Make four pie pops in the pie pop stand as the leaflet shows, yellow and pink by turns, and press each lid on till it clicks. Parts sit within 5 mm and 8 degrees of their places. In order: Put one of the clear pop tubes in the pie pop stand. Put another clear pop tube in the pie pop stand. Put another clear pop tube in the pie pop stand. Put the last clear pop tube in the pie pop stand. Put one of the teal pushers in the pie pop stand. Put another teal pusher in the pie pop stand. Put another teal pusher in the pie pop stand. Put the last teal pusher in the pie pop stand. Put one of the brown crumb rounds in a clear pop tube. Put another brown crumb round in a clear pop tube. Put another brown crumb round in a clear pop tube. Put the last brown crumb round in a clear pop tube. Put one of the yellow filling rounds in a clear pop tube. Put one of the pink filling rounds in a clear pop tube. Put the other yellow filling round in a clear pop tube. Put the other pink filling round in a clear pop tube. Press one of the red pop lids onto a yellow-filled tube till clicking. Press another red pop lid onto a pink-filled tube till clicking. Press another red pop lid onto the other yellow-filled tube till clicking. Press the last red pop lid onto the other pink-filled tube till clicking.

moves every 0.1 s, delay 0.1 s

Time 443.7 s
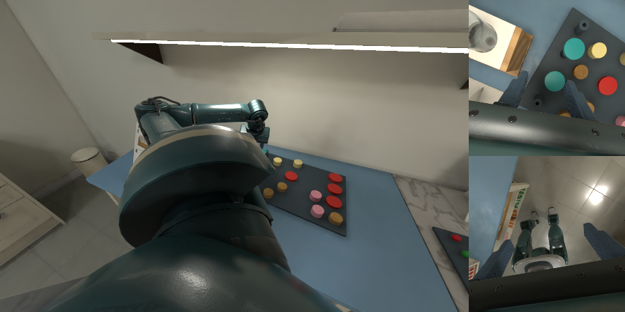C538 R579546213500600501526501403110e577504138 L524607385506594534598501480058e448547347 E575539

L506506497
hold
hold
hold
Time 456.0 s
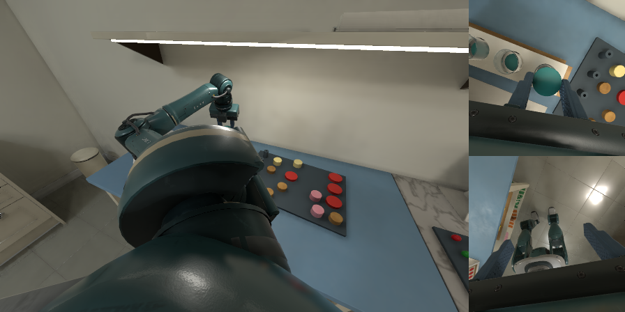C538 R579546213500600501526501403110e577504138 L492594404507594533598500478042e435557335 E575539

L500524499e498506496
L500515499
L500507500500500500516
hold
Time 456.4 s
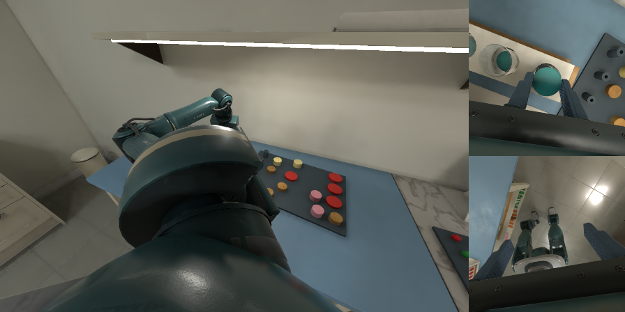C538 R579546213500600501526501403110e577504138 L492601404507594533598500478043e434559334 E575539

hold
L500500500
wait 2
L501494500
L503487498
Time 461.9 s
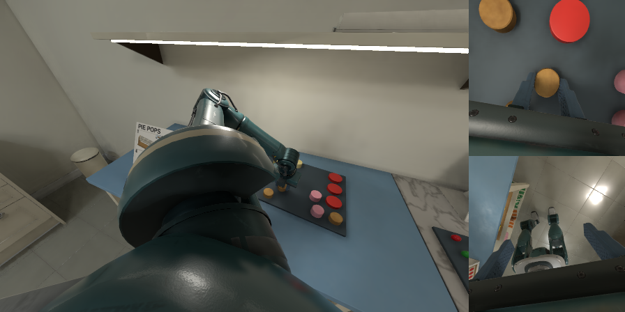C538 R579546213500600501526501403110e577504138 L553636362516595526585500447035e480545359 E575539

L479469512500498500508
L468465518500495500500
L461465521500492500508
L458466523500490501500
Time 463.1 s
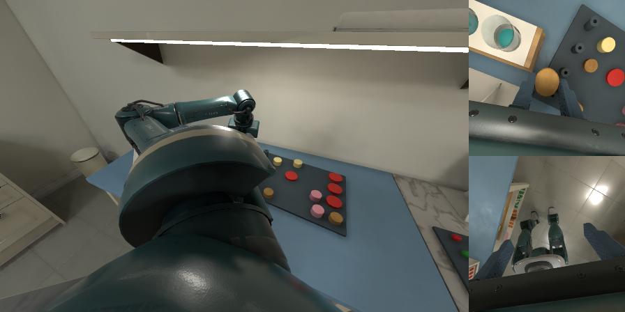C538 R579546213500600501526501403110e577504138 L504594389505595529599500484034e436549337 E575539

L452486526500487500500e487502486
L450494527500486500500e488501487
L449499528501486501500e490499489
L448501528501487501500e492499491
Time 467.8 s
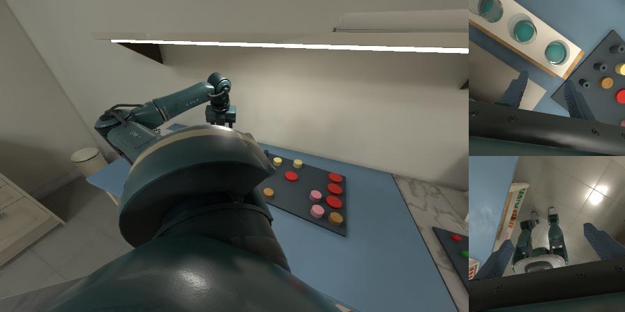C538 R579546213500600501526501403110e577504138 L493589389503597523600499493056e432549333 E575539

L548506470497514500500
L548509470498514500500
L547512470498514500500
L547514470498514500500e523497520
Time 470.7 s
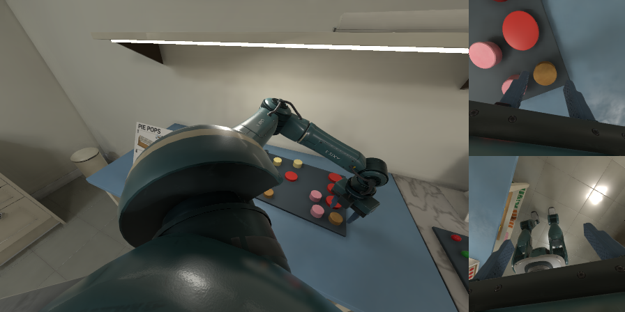C538 R579546213500600501526501403110e577504138 L595630323508600504544500410052e526550350 E575539

L499523500
L499518500500500500497
L500509501
L500502500500500499497
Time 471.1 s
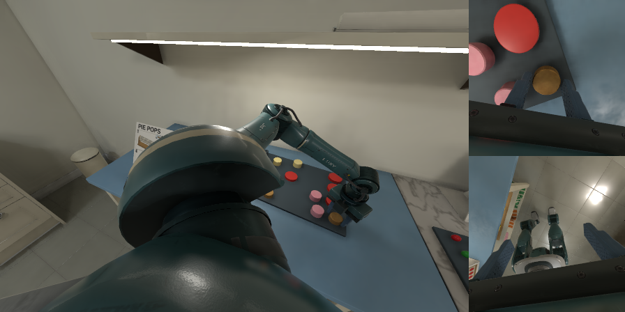C538 R579546213500600501526501403110e577504138 L595638323508600504544500410047e527553349 E575539

L500500500
L500500500500500500497
hold
L500500500500500500497
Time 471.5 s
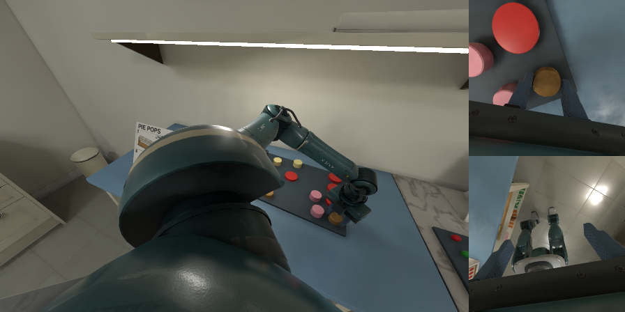C538 R579546213500600501526501403110e577504138 L595638323509600504544500410041e527553349 E575539

hold
hold
L500500500500500500497
hold
hold
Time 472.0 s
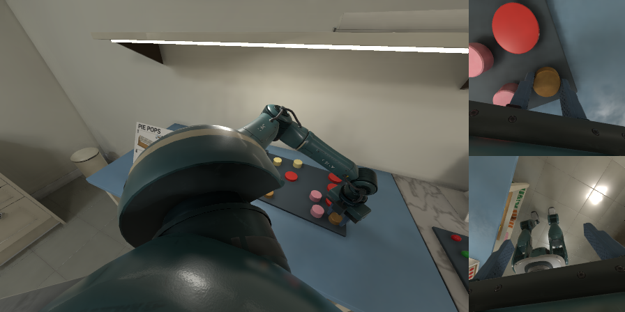C538 R579546213500600501526501403110e577504138 L595638323509600504544500410038e527553349 E575539

hold
L500500500500500500497
hold
L500498500
L500495500
L499486501
L496478503500500500497
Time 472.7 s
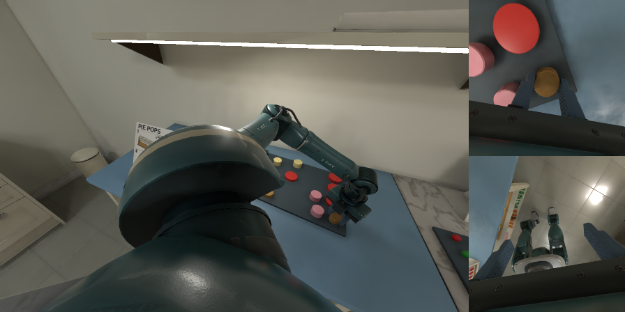C538 R579546213500600501526501403110e577504138 L595636323509600504544500410036e526552350 E575539

L484474511500498500496
L470476521500495500508
L460479528500491500508
L457482530500488501500
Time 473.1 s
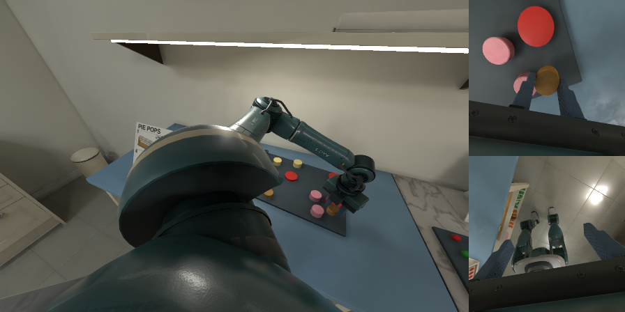C538 R579546213500600501526501403110e577504138 L586626329509599505548500412034e513547356 E575539

L455484530500487501500
L455485531500487501500
L455485531500486500500
L455485531500486500500
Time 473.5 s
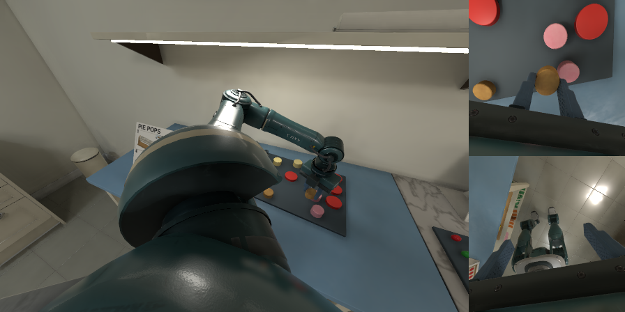C538 R579546213500600501526501403110e577504138 L568620342508600506563500423034e491545360 E575539

L456485530500486500500
L456484530500487501500
L455484531501486501500
L455485531501486501500e454502486
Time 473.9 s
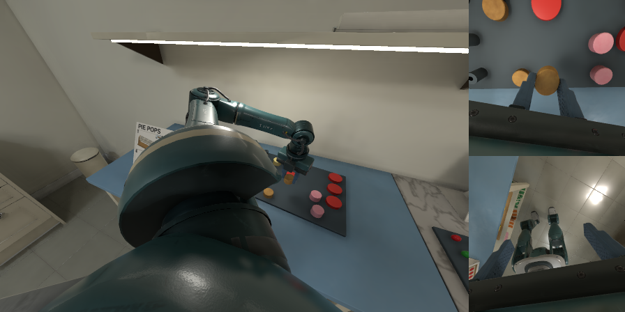C538 R579546213500600501526501403110e577504138 L549613355506600507577500436034e469544357 E575539

L455485530500486501500e457504484
L455485530500487501500e460505483
L455485531500486500500e464503482
L455485531500486500500e467505481
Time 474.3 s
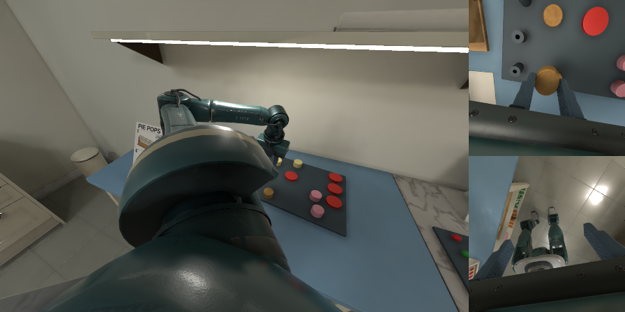C538 R579546213500600501526501403110e577504138 L531607367505600508588500453034e452545350 E575539

L455484531500486501500
L456485530501487501500
L455486530501486501500
L455486530500486501500
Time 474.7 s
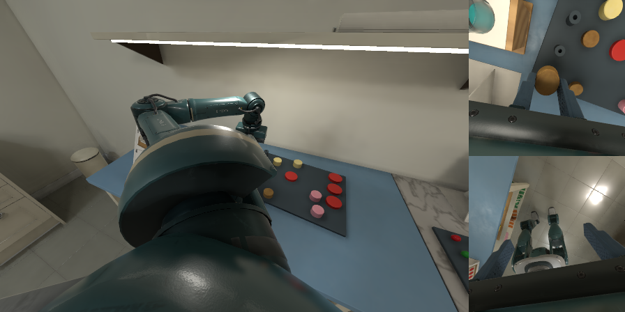C538 R579546213500600501526501403110e577504138 L512601380503600509596500471034e441546342 E575539

L454488531500486500500e485503487
L454491531501486500500e488504489
L454494531501486500500e490501491
L454497531500486501500e494500494
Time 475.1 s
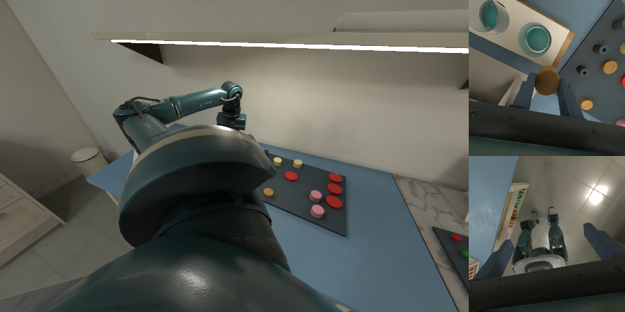C538 R579546213500600501526501403110e577504138 L493596393501600510600500491034e436547338 E575539

L454499531500486501500
L454500531500486501500
L453501531501486501500
L454501531501486500500e505500505
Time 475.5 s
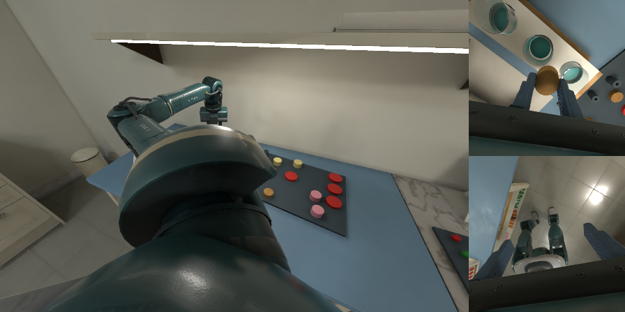C538 R579546213500600501526501403110e577504138 L474596407499600509599500511034e436546338 E575539

L457501529501487500500e508502508
L461502526501488501500
L472502520501491501500
L482501513500494501500
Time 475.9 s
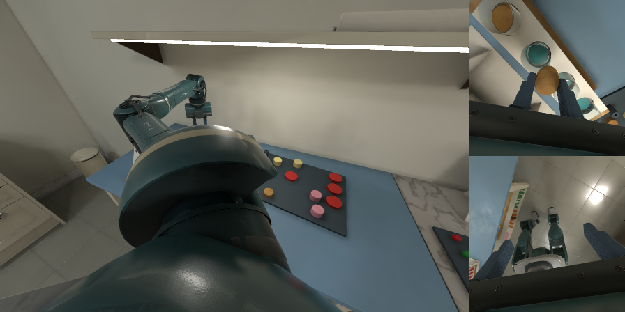C538 R579546213500600501526501403110e577504138 L457597418497600509596500530034e439546341 E575539

L492500507
hold
L501500500501500500500
hold
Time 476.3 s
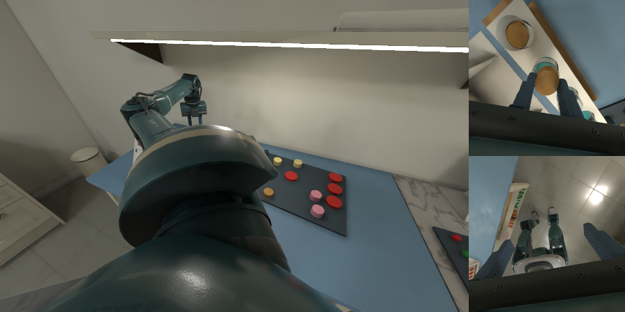C538 R579546213500600501526501403110e577504138 L454597421496600509594501533034e440545342 E575539

L500500500
hold
L500503499500500498500
L499507498500500497500
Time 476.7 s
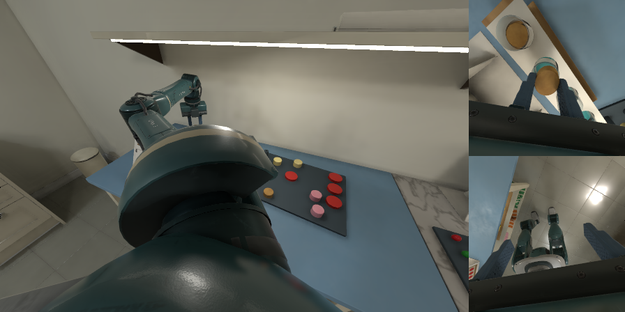C538 R579546213500600501526501403110e577504138 L454597421497600509594500533034e440545342 E575539

L498511498
L498513499
L499511500
L500507499500500500523
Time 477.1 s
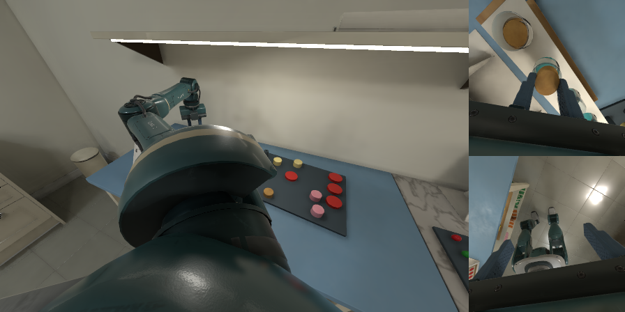C538 R579546213500600501526501403110e577504138 L453602420499600509594498533034e439547341 E575539

hold
L500500500
hold
hold
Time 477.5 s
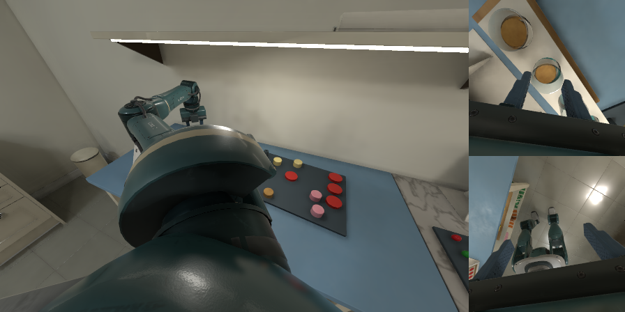C538 R579546213500600501526501403110e577504138 L453603420499600509594498533057e439547341 E575539

hold
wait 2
L500494500
L503486499
L515480495500501500500e499499499
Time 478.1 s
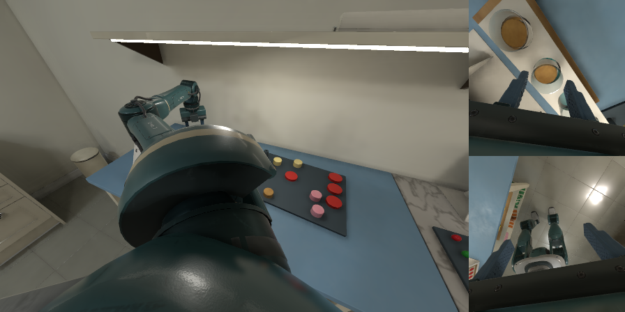C538 R579546213500600501526501403110e577504138 L453601420499600509594498533057e439546341 E575539

L529478491500502500500
L542482487499506500500
L549489485498510500500
L553494484498512499500
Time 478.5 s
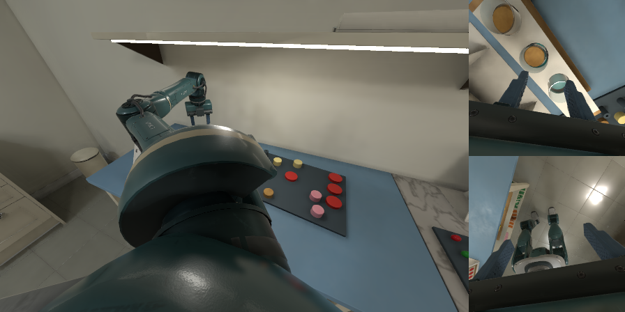C538 R579546213500600501526501403110e577504138 L466593416499600509596498527057e440545341 E575539

L553496483498513499500e509502507
L553497483498513500500
L553498483498513500500
L554501483498513500500
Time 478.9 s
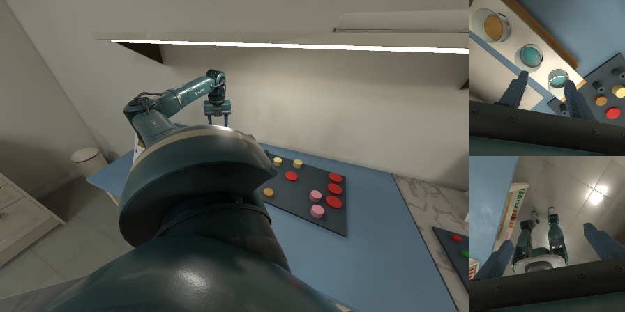C538 R579546213500600501526501403110e578504138 L488592408501600506600499509057e444545345 E575539

L553503483498513500500
L552509484498513500500e524502514
L550516484498512500500
L547524485498511500500
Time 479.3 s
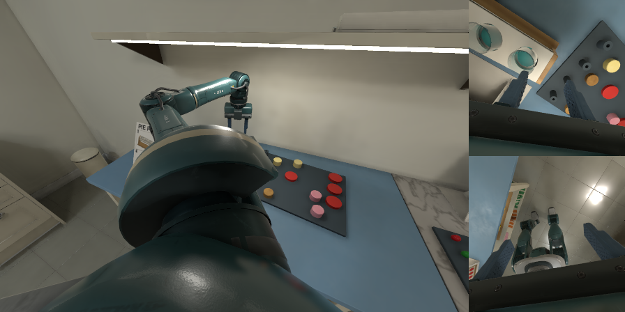C538 R579546213500600501526501403110e577504138 L510594401501600504600499490057e454545351 E575539

L544531485499511500500
L541536487499510500500
L538538488499510500500
L537539488499509500500
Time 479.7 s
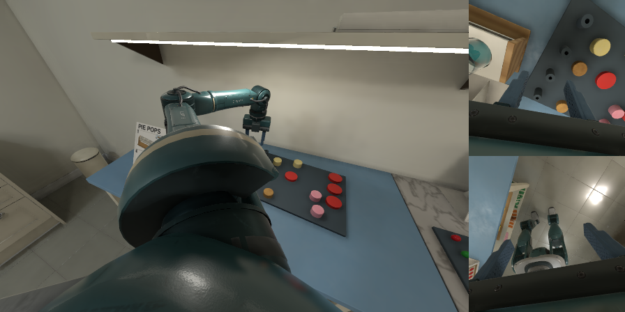C538 R579546213500600501526501403110e577504138 L528607395501600502597500476057e465544356 E575539

L536539488499509500500
L534538489499509500500
L531534490499508500500
L523525492499506500500
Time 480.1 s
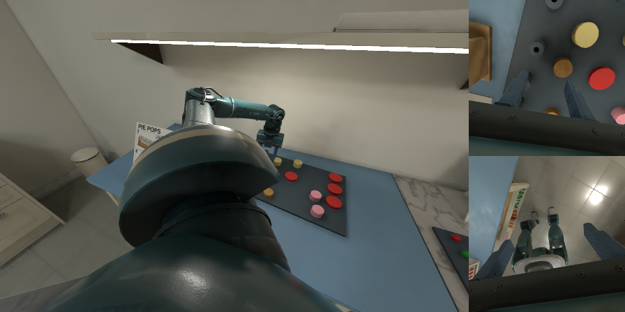C538 R579546213500600501526501403110e577504138 L543623390500600500593500464057e480545359 E575539

L514516495
L506507497
L502502499
L501500500500501500500
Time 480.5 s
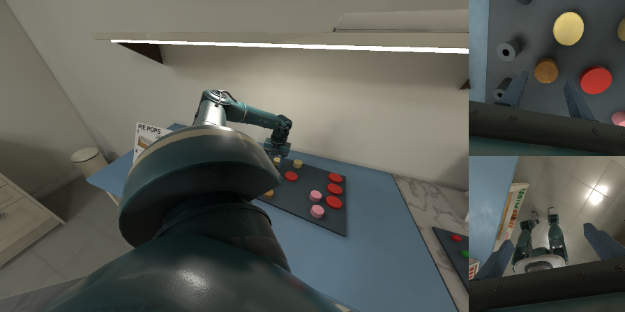C538 R579546213500600501526501403110e577504138 L548629388500600499592500460057e484546359 E575539

hold
hold
L498505501500500500497
L498512502
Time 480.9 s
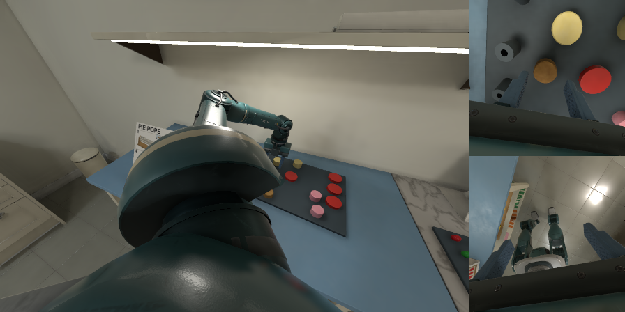C538 R579546213500600501526501403110e577504138 L548629388500600499591500459056e484546359 E575539

L498520501500500500497
L499523500
L499517500500500500497
L500509500
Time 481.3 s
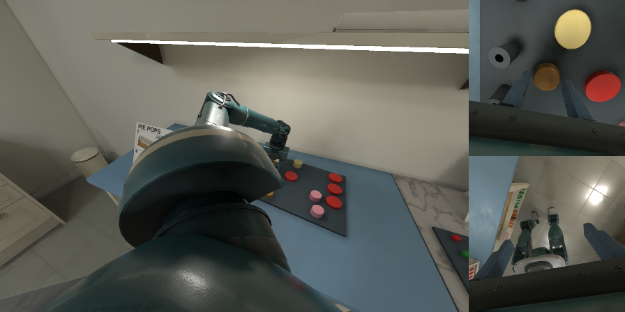C538 R579546213500600501526501403110e577504138 L547637389500600499591500459048e487548359 E575539

L500503500500500499497
hold
L500500500500500500497
hold
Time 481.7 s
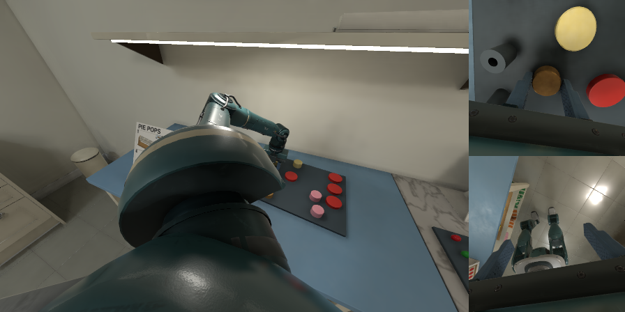C538 R579546213500600501526501403110e577504138 L547638389500600499591499459042e488548359 E575539

L500500500500500500497
hold
hold
L500499501500500500497
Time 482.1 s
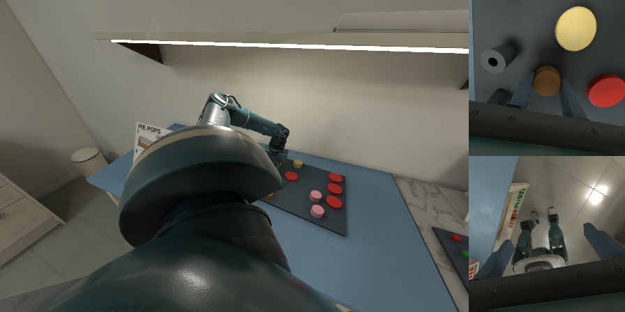C538 R579546213500600501526501403110e577504138 L547638389500600499591499459039e488548359 E575539

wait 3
L500500500500500500497
hold
L500499499
L500496499
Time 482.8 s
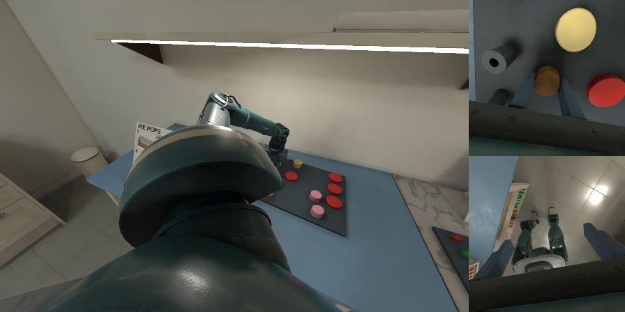C538 R579546213500600501526501403110e577504138 L547638389500600499591499459036e487548359 E575539

L500487500
L498478501501500500497
L489469504500500500496
L479462507500499500508
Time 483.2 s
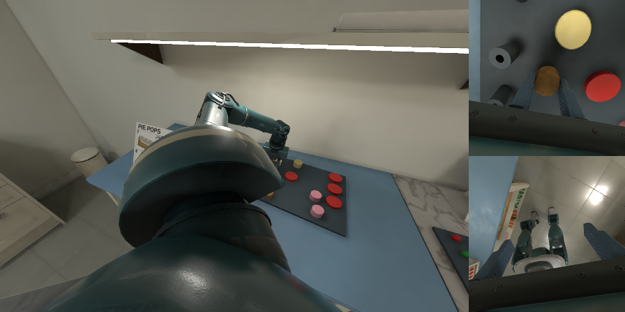C538 R579546213500600501526501403110e577504138 L546630389500600500591499459034e482546359 E575539

L469461510500496500508
L463463512500493501500
L460465513500491501500
L461465513500490500500e468501490
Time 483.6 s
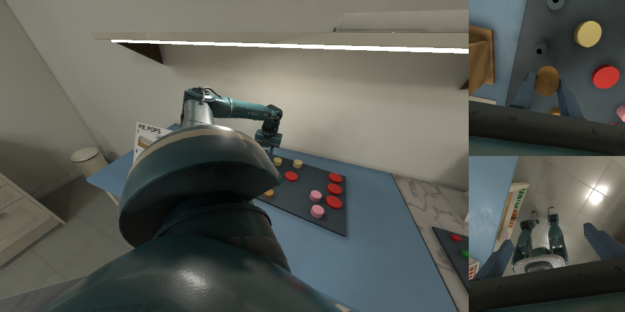C538 R579546213500600501526501403110e577504138 L531614394500600500594499467034e468543356 E575539

Re500503500 L460465512500490500500e469504489
L459466512500490500500e473503489
L457470513500490501500e476501489
L454476515500489501500e478502489
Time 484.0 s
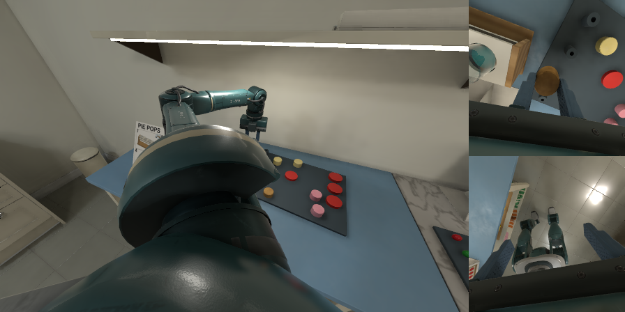C538 R579546213500600501526501403110e578504138 L517601399501600500598499479034e455544352 E575539

L452484516500489500500
L450491516500488500500
L448497516500488501500
L448501516500488501500e486502491
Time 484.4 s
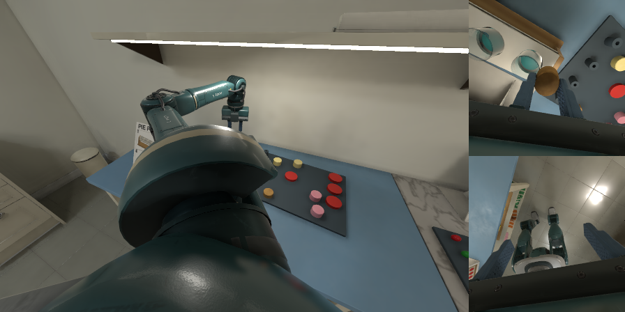C538 R579546213500600501526501403110e578504138 L496596405501600500600499495034e447544347 E575539

L451503515500489500500e488503492
L456503513500490500500e491501494
L468502510500492501500e496500497
L480501506500495501500
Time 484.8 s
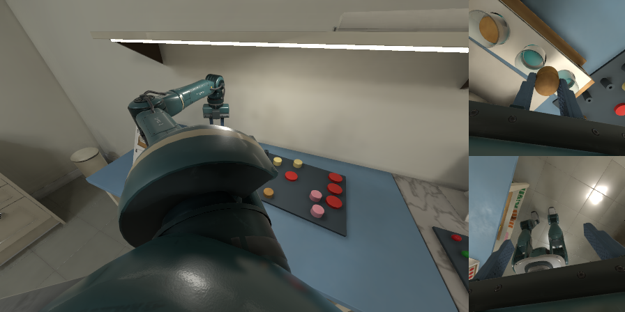C538 R579546213500600501526501403110e578504138 L477597412501600499599499511034e443545344 E575539

L491501503
hold
hold
hold
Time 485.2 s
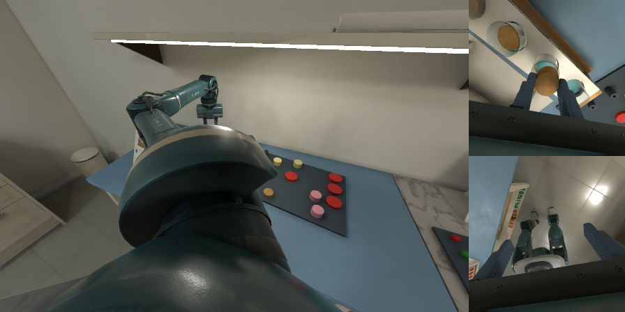C538 R579546213500600501526501403110e578504138 L473597413500600499599500514034e443545344 E575539

L500502499501500498500
L499505498501500497500
L497510498500500497500
L498513499
L499511500500500499500
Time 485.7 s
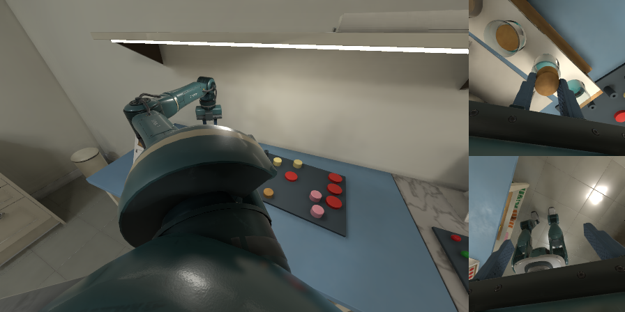C538 R579546213500600501526501403110e578504138 L473600412503600500599497513034e442547343 E575539

L500507500500500499523
hold
hold
hold
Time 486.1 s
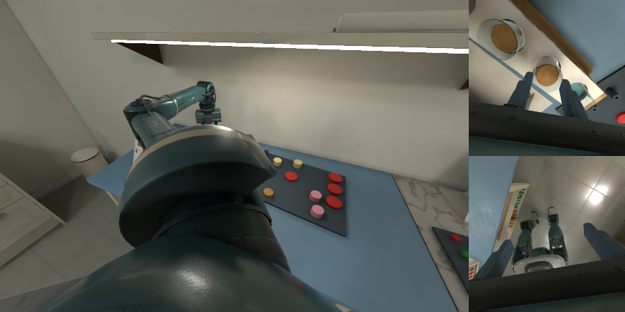C538 R579546213500600501526501403110e578504138 L473603412504600500599496513051e441547343 E575539

hold
hold
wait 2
L500494500
L502487498
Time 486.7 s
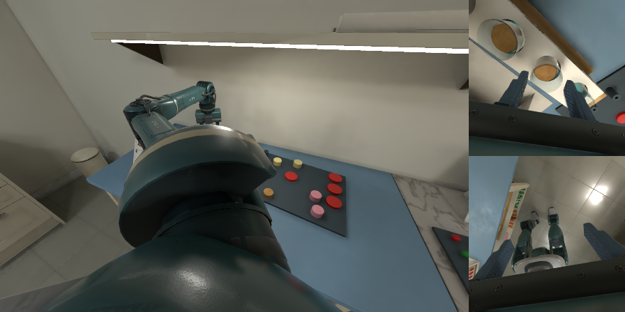C538 R579546213500600501526501403110e578504138 L473603412504600500599496514057e441547343 E575539

L511481490
L522480480500502501500e494500495
L532484471501506501500
L538490467501510500500
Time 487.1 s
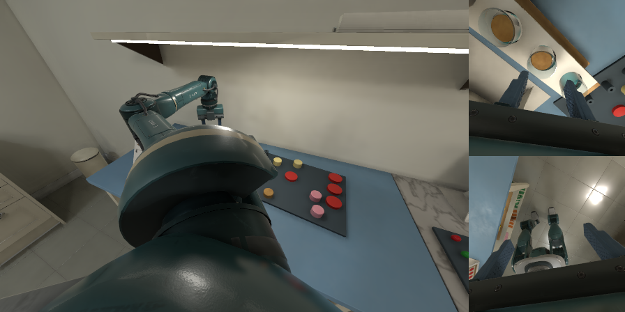C538 R579546213500600501526501403110e578504138 L479595407504600500599496511057e439546341 E575539

L540495464501512500500
L540499464500512501500e500500500
L540505464500512501500e504503503
L540510465501513500500e505504504
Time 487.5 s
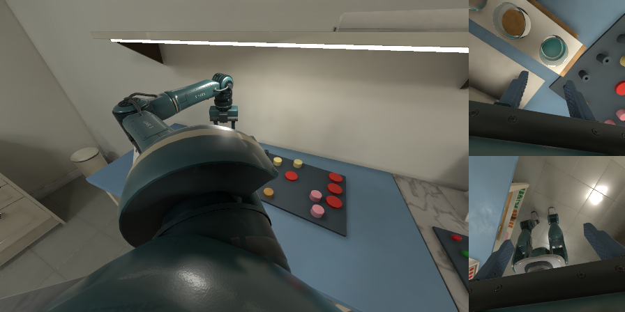C538 R579546213500600501526501403110e578504138 L495593392502600501600498495057e438546340 E575539

L539517466501512500500
L536523467500511500500
L535528469500511500500
L533531470501511500500
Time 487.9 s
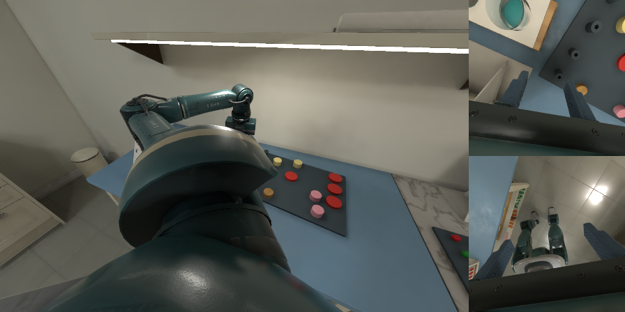C538 R579546213500600501526501403110e578504138 L510601377502600502598499478057e442546343 E575539

L532533470501510500500e519500513
L532533471500510499500e521500514
L532533472500510499500e527499516
L530533472501510500500e530499516
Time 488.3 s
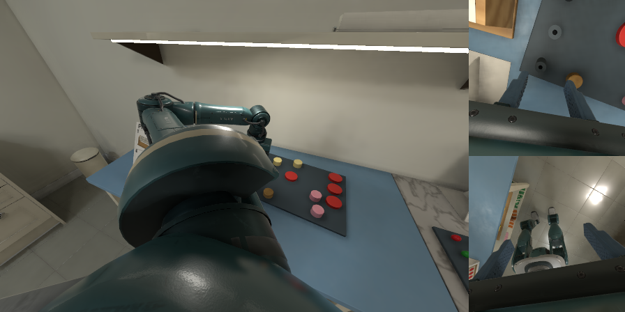C538 R579546213500600501526501403110e578504138 L524614365502600503593499464057e451545349 E575539

L529531473501509500500
L527528476501508499500
L519521482500506499500
L511513489500504500500
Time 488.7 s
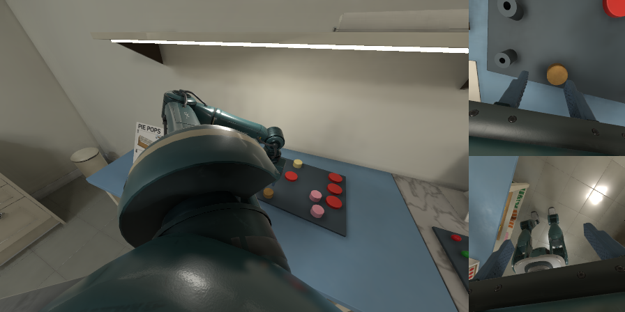C538 R579546213500600501526501403110e577504138 L535627354502600505588500453057e464545355 E575539

L505506495500502500500
hold
hold
hold
